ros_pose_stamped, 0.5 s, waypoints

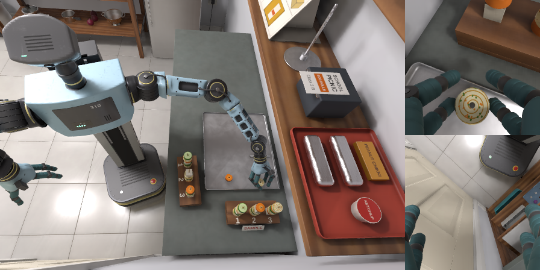R 302 -218 273, 0 0 -100, -39 92 0, 112, tips 19 -66 131, 19 66 131, -19 66 131, -19 -66 131. L 542 633 49, 64 1 -77, 2 -100 0, 26, tips 19 22 131, 19 -21 130, -19 -26 131, -19 26 131. Base. Camera 671 181 1027, -43 24 -87, 36 93 8
right_pose: {position: {x: 0.3024, y: -0.2181, z: 0.2734}, orientation: {x: 0.199, y: -0.980, z: 0.000, w: 0.002}}
right_gripper: {position: 0.1117}
right_thumb: {thumb_x: 0.0186, thumb_y: -0.0659, thumb_z: 0.1311}
right_index: {index_x: 0.0186, index_y: 0.0657, index_z: 0.1312}
right_middle: {middle_x: -0.0186, middle_y: 0.0658, middle_z: 0.1312}
right_ring: {ring_x: -0.0186, ring_y: -0.0657, ring_z: 0.1312}
left_pose: {position: {x: 0.5415, y: 0.6332, z: 0.0486}, orientation: {x: -0.940, y: -0.009, z: -0.341, w: 0.003}}
left_gripper: {position: 0.0264}
left_thumb: {thumb_x: 0.0189, thumb_y: 0.0218, thumb_z: 0.1307}
left_index: {index_x: 0.0186, index_y: -0.0208, index_z: 0.1297}
left_middle: {middle_x: -0.0186, middle_y: -0.0259, middle_z: 0.1309}
left_ring: {ring_x: -0.0186, ring_y: 0.0256, ring_z: 0.1311}
base: {forward: 0.0000, left: 0.0000, turn_left: 0.000}

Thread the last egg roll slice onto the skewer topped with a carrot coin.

right_pose: {position: {x: 0.3020, y: -0.2188, z: 0.2734}, orientation: {x: 0.198, y: -0.980, z: -0.003, w: 0.001}}
right_middle: {middle_x: -0.0186, middle_y: 0.0657, middle_z: 0.1312}
left_pose: {position: {x: 0.5344, y: 0.6087, z: 0.1677}, orientation: {x: -0.934, y: -0.111, z: -0.337, w: 0.039}}
left_thumb: {thumb_x: 0.0189, thumb_y: 0.0217, thumb_z: 0.1307}
left_index: {index_x: 0.0186, index_y: -0.0202, index_z: 0.1301}
left_middle: {middle_x: -0.0186, middle_y: -0.0204, middle_z: 0.1301}
left_ring: {ring_x: -0.0186, ring_y: 0.0202, ring_z: 0.1301}
base: {forward: 0.0001, left: -0.0001, turn_left: -0.001}
